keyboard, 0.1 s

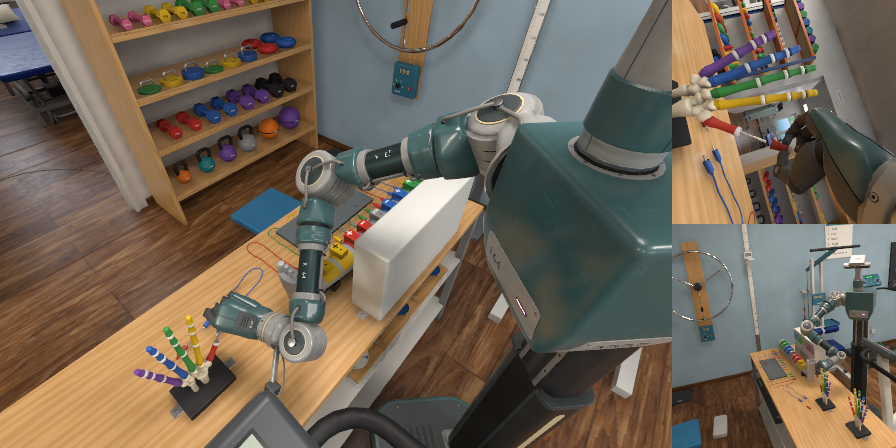R -246 649 413, -47 58 66, -83 -55 -11, 2, tips 18 34 106, 19 58 108, 6 44 65, -10 41 58, -22 41 52. Base. Camera 1577, 0 68 73, 100 1 0

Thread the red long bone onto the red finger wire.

> a1 f2 s1 x2 thumb 1 0 0 ring 0 1 -1
